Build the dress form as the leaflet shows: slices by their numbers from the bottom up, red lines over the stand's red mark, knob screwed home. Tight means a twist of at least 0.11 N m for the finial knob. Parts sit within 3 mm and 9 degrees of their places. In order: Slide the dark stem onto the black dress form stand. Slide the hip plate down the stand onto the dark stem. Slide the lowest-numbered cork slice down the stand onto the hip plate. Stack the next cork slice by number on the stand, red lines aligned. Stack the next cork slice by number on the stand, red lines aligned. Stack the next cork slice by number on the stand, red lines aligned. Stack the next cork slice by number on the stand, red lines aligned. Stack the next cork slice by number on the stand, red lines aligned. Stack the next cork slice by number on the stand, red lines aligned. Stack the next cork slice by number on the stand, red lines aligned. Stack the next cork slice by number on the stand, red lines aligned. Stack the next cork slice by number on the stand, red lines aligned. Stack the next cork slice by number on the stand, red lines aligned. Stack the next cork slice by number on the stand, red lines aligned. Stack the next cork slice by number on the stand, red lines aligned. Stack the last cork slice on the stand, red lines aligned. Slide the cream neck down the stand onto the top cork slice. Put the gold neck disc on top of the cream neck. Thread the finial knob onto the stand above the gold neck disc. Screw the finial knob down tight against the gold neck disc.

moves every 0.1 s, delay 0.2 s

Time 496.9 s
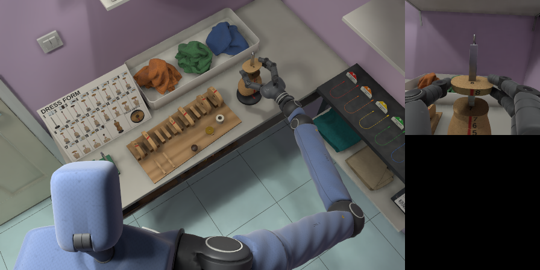C562 R535858517445502583583501555076t500446677i515541678m485547678e593820338

R499507499
hold
hold
hold
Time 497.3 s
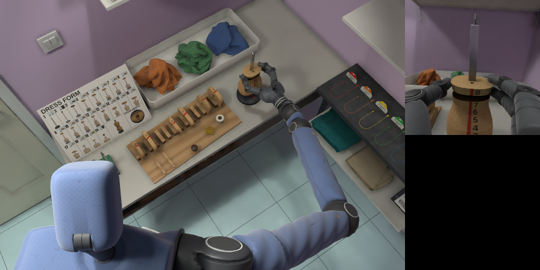C562 R535865518445502584584501555076t500446677i515541678m485547678e590823339

R499500498500500500500t500503500m500496500
R500500497t500501500i500500501m500500501
R500500496t500498500i500502500m500501500
R500499496t500497500i500503500m500502500
R500498496t500496500i500505499m500503499
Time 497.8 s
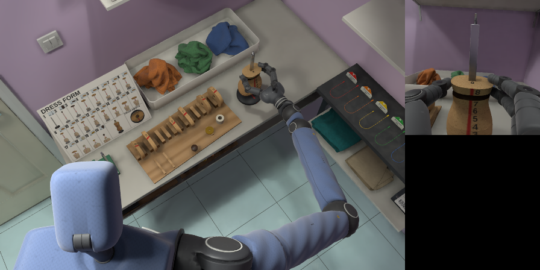C562 R535865517445502584584501555077t500445677i515542678m485548679e590823339

R501498495t500492500i500513500m500509500
R504496492t500485500i500527499m500517499
R507493486t500483500i500535498m500522500
R509488475500497497500t500487500i500521500
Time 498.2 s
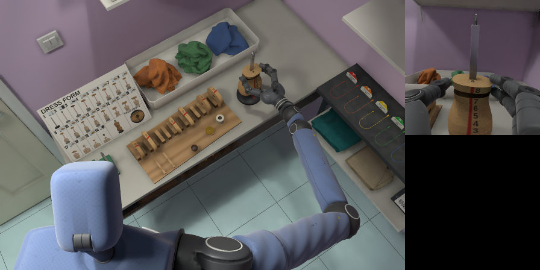C562 R536865516445502584584501555087t500441677i515548678m485553678e590823338

R507485465499494493500i500507500
R498481458497489487500i500498501e538459481
R485481455496484481500
R470483460495480476500t500501499
